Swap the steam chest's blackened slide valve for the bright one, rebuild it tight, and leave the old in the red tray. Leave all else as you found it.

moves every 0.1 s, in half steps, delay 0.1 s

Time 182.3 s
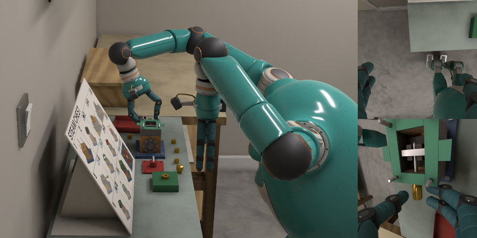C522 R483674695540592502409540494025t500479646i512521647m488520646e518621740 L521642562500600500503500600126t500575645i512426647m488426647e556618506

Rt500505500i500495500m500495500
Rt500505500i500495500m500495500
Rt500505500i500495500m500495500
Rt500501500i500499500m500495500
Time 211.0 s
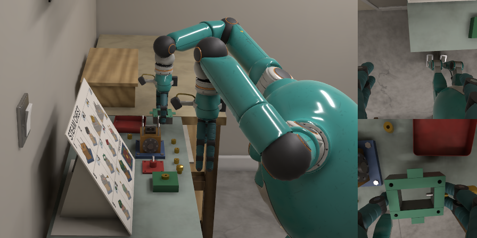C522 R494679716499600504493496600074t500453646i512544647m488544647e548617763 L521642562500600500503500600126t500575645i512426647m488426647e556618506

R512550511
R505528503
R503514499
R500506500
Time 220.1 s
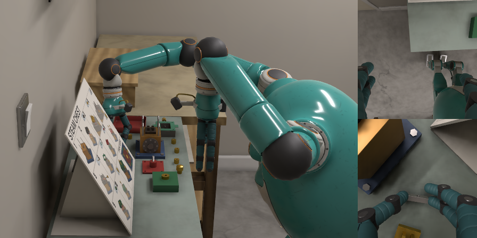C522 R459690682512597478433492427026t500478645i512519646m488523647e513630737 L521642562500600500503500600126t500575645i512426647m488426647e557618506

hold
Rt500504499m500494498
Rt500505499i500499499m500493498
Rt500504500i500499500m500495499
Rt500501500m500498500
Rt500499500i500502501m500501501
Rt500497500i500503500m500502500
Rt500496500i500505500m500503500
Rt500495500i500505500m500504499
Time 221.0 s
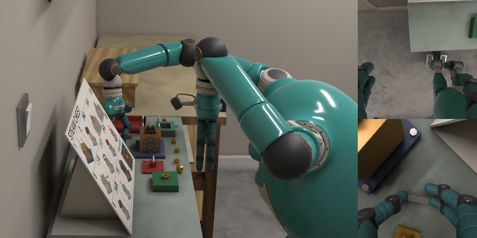C522 R459691682512597478433491427027t500477645i512519646m488525647e513631737 L521642562500600500503500600126t500575645i512426647m488426647e557618506

Rt500491500i500508500m500506499
Rt500490501m500503500
Rt500491501i500505500
Rt500492501
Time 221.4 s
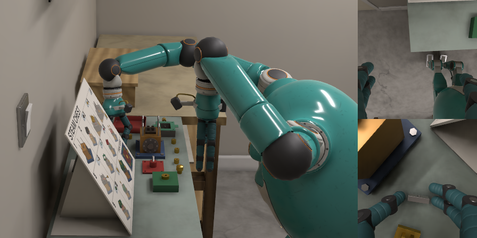C522 R459691681512597478433491427039t500472645i512527646m488529646e513631737 L521642562500600500503500600126t500575645i512426647m488426647e557618506

R502500501
R502490501i500501501
R500480500
R498482499t500502501
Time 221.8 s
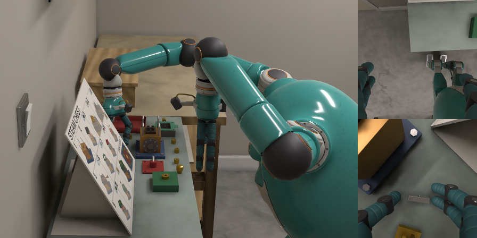C522 R459690682512597478433492427047t500465645i512529646m488529647e513630737 L521642562500600500503500600126t500575645i512426647m488426647e557618506

R500492500t500504500
Rt500505500
hold
R500498500t500504500i500496500m500497500
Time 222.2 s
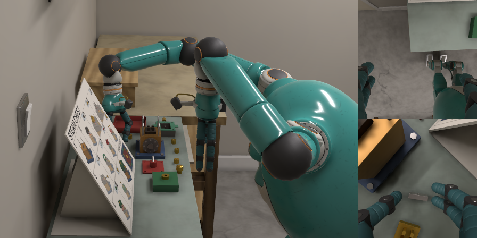C522 R459687682512597478433492427044t500468646i512530647m488529647e513629737 L521642562500600500503500600126t500575645i512426647m488426647e557618506

R504482500502504501500t500503499i500497499m500497499
R510460499503510499500t500506499i500494499m500494499
R517436498505514498500t500502500i500498500m500499500e514462503
R523418499507518499500t500504499i500497499m500497499e515452501
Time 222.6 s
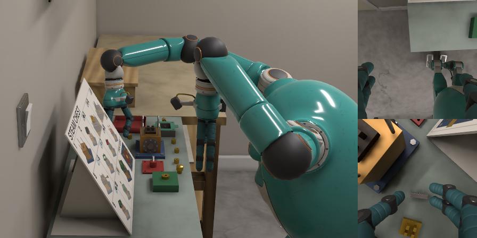C522 R460681681511597479429493430035t500473645i512525646m488525646e514627737 L521642562500600500503500600126t500575645i512426647m488426647e557618506

R529414497510524499500t500499500i500501500m500501500e520450502
R534420496512530499500
R549448494516540500500
R561474492518550501500
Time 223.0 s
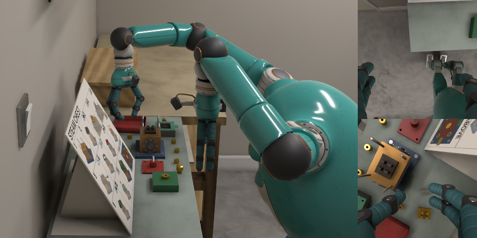C522 R467664681507599485416498446035t500473645i512525646m488525646e519617738 L521642562500600500503500600126t500575645i512426647m488426647e556618506

R569494494519558503500
R567500493519558503500e527468513
R552502496514544503500
R533502498510528503500
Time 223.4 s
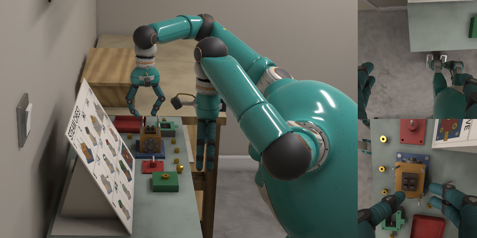C522 R482662680501600497401500484035t500473645i512525646m488526646e525610741 L521642562500600500503500600126t500575645i512426647m488426647e556618506

R517502498504514500500
hold
hold
R498500499500500500500
R500504500
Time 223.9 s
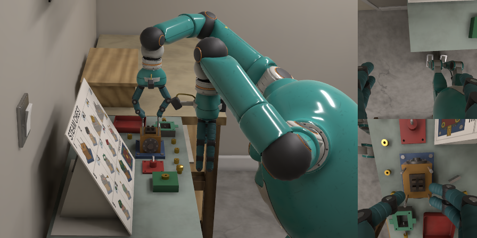C522 R485663680500600500400500493035t500473645i512525646m488526646e526608741 L521642562500600500503500600126t500575645i512426647m488426647e556618506

R500516500
R500530500497500501500
R498536499
R500534500499500502500
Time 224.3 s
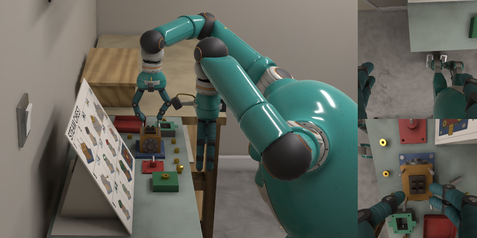C522 R485666679500600499400500493035t500473645i512525646m488526646e526609742 L521642562500600500503500600126t500575645i512426647m488426647e556618506

R501530498
R500524500
R500514500
hold
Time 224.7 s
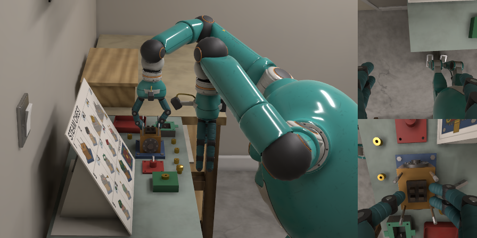C522 R485673679499600499400499493035t500473645i512525646m488526646e525612743 L521642562500600500503500600126t500575645i512426647m488426647e556618506

hold
Rt500503501i500497501m500497501
Rt500504501i500496501m500496501
Rt500504500i500495500m500496500
Rt500506500i500494500m500494500
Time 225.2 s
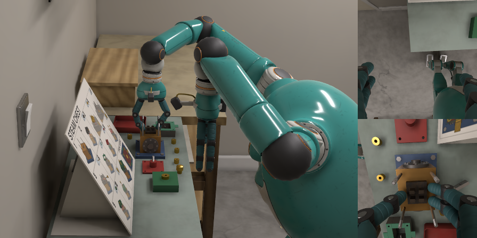C522 R485673679499600499400499493030t500476646i512523647m488523647e525612743 L521642562500600500503500600126t500575645i512426647m488426647e556618506

Rt500506500i500494500m500494500
Rt500505500i500495500m500495500
Rt500505500i500494500m500494500
Rt500501500i500497500m500494500
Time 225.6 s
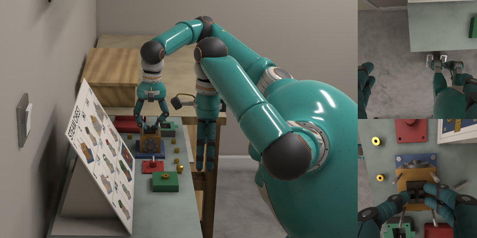C522 R485673679499600499400499493019t500481646i512517647m488518647e525612743 L521642562500600500503500600126t500575645i512426647m488426647e556618506

Rt500503499i500497499m500498499
Rt500508496i500494497m500495497
Rt500513494i500491496m500493496
Rt500513495i500490496m500491497
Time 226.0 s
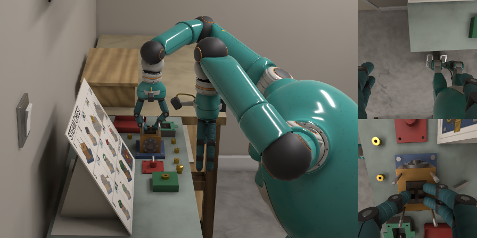C522 R485673679499600499400499493017t500482645i512517647m488517647e525612743 L521642562500600500503500600126t500575645i512426647m488426647e556618506

Rm500491497
Rt500511496i500489496
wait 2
R500482500
R500464500e506482494
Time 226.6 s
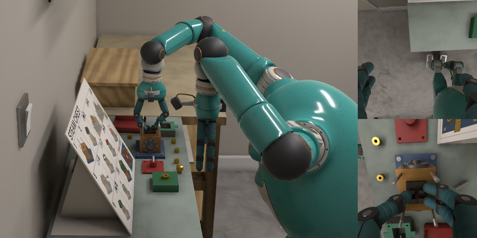C522 R485673679499600499400499493017t500483645i512517647m488517647e525612743 L521642562500600500503500600126t500575645i512426647m488426647e556618506

R500454500e508478493
R500454500
R497460505500502500500
R492470514500508500500
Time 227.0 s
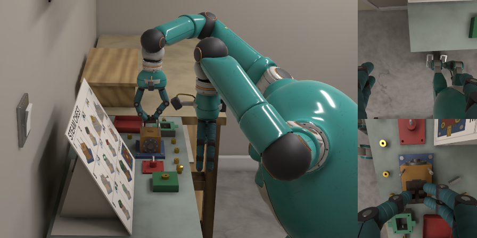C522 R485663679499600499400499493017t500483645i512517647m488517647e526608742 L521642562500600500503500600126t500575645i512426647m488426647e556618506

R484482534500518500500
R476490557502530501500
R468504576502540501500
R465518586502544501500e520512529
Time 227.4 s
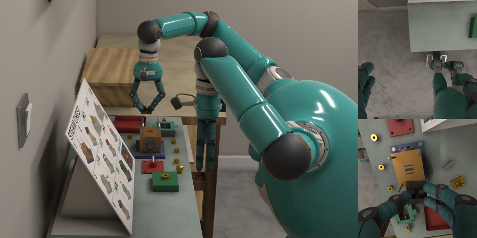C522 R481660689498600500401499510017t500483645i512517647m488517647e529608745 L521642562500600500503500600126t500575645i512426647m488426647e556618506

R465536586502544501500e519516528
R465548581502542501500e513520526
R465554581504540502500
R468552580504540502500
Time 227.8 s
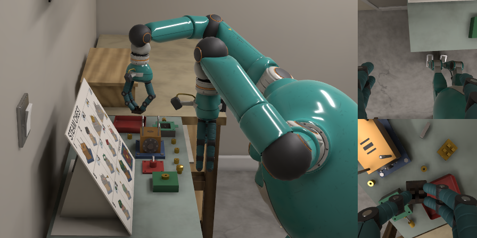C522 R473668707498600501409498542017t500483645i512517647m488517647e533612751 L521642562500600500503500600126t500575645i512426647m488426647e556618506

R471550575501540503500
R473546567501536503500
R478534549501526503500
R485522533502516501500
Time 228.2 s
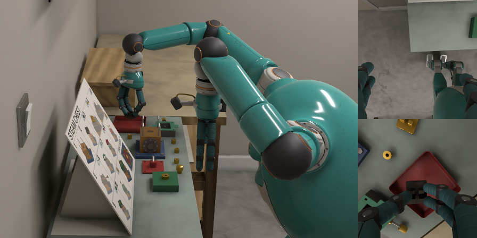C522 R466679723498600502425497566017t500483645i512517647m488517647e534617755 L521642562500600500503500600126t500575645i512426647m488426647e557618506

R493510517502508501500
hold
hold
hold
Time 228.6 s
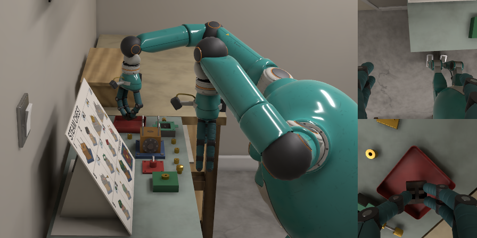C522 R465681726498600503429496570017t500483645i512517647m488517647e534619756 L521642562500600500503500600126t500575645i512426647m488426647e557618506

R500512500
R500526500501500503500
R500532500e502500501
R500526500t500510497i500488495m500490496e498502499
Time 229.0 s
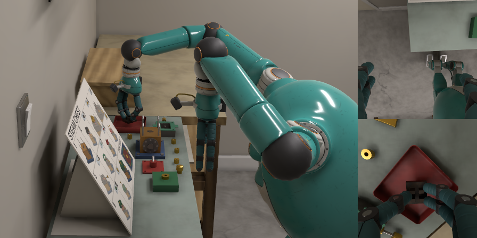C522 R465685726496600503429495570017t500483645i512517647m488517647e534620756 L521642562500600500503500600126t500575645i512426647m488426647e557618506

R499516497
R501512498
R500508500
R500506500
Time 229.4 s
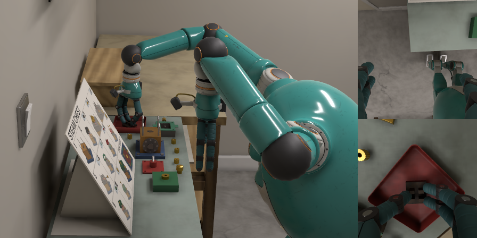C522 R465689726496600503429495570017t500483645i512517647m488516646e533620756 L521642562500600500503500600126t500575645i512426647m488426647e556618506

R500504500
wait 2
R500506500t500505498i500494498m500496499
Rt500501500i500500501m500499500
Rt500498500i500502500m500502500
Rt500497500i500503500m500503500
Rt500496500i500504499m500504500
Rt500491501i500508500m500508500
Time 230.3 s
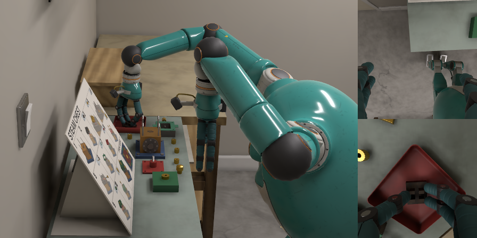C522 R464689726496600503429495570020t500481645i512519647m488518646e533621756 L521642562500600500503500600126t500575645i512426647m488426647e556618506

Rt500490501i500507500
Rt500491500
Rt500497500
Rt500501500
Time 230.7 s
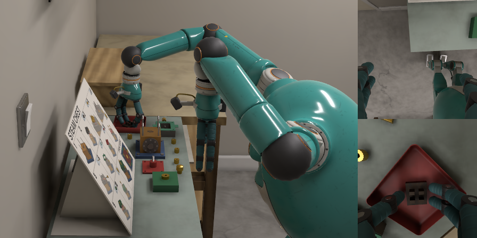C522 R464690726496600503429495570037t500471645i512526647m488525646e533621756 L521642562500600500503500600126t500575645i512426647m488426647e556618506

R500494500
R500482500
R500476500
R500478500
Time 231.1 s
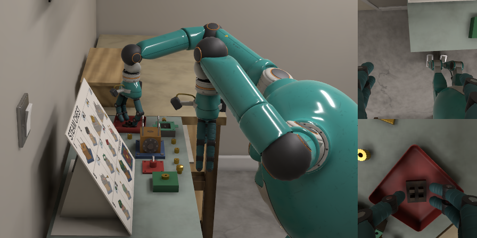C522 R464687726496600503429495570036t500473646i512526647m488526646e534620756 L521642562500600500503500600126t500575645i512426647m488426647e556618506

R497482494500502500500
R489484483500506500500
R479488463498514499500
R469492444496520498500
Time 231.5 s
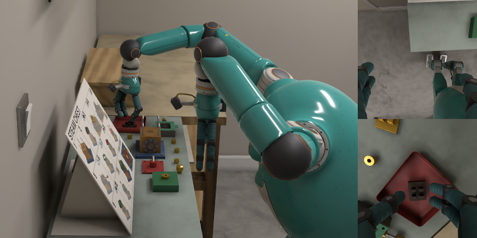C522 R463683723496600503431495572036t500473646i512526647m488526646e533619755 L521642562500600500503500600126t500575645i512426647m488426647e556618506

R460494431497526496500e450492446
R459494425499528497500e448492437
R459496425498526499500e452496438
R462504432497524501500
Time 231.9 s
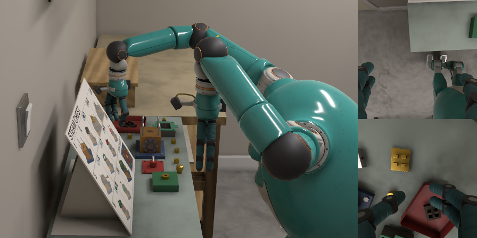C522 R455682708499600501446498584036t500473646i512526647m488526646e522618744 L521642562500600500503500600126t500575645i512426647m488426647e556618506

R470512447497520501500
R481518464498514499500
R490514481
R497508494500502500500
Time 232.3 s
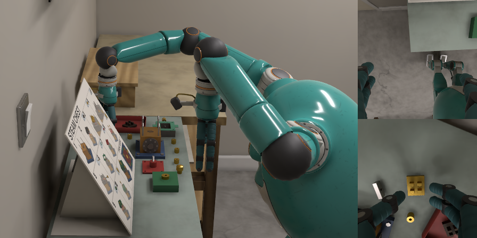C522 R449684698500600500458500591036t500473646i512526647m488526646e515620733 L521642562500600500503500600126t500575645i512426647m488426647e556618506

hold
hold
hold
R502512501
R502522501
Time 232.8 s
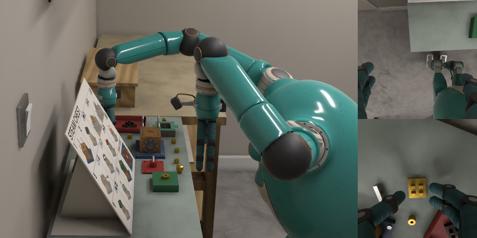C522 R449685697500600500458500591036t500473646i512526647m488526646e514620733 L521642562500600500503500600126t500575645i512426647m488426647e556618506

R500522500
R500518500
R500512500
hold
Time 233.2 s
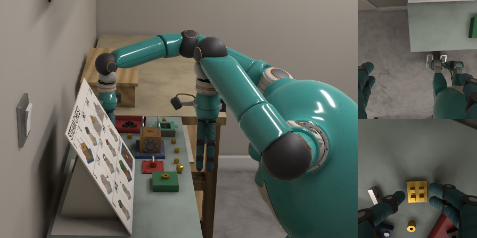C522 R449689697500600500458500591036t500473646i512526647m488526646e514622733 L521642562500600500503500600126t500575645i512426647m488426647e556618506

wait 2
Rt500505500i500494500m500495500
hold
Rt500505500i500494500
Rt500505500i500494500m500495500
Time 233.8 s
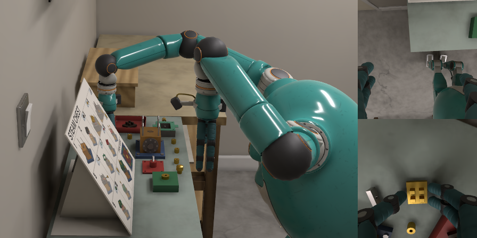C522 R449690697500600500458500591029t500476646i512522647m488523646e513622733 L521642562500600500503500600126t500575645i512426647m488426647e556618506

Rt500505500i500494500m500495500
Rt500505500i500494500m500495500
Rt500505500i500494499m500495500
Rt500500499i500493499m500495500
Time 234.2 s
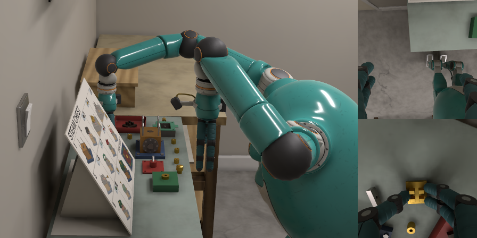C522 R449690697500600500458500591019t500481646i512517647m488518647e514622733 L521642562500600500503500600126t500575645i512426647m488426647e556618506

Rt500504499i500497499m500498500
Rt500509497i500494498m500496498
Rt500514495i500492497m500493497
Rt500514494i500490496m500492496
Rt500513495i500489496m500491497
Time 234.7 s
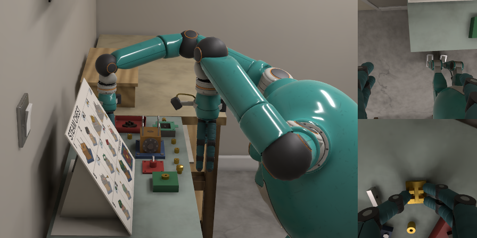C522 R449690697500600500458500591017t500482646i512516647m488517647e514622733 L521642562500600500503500600126t500575645i512426647m488426647e556618506

Rm500490496
Ri500488496
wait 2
R503488499500498500500
R506472497500494500500
R519454490500480500500
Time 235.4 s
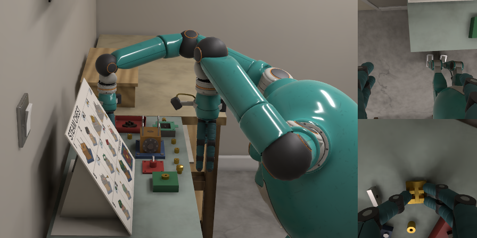C522 R449689697500600500458500591016t500483645i512517647m488517647e514622733 L521642562500600500503500600126t500575645i512426647m488426647e556618506

R537444482500464500500e522466514
R550430475499452502500e529458518
R557422470499444502500
R563420468500440500500
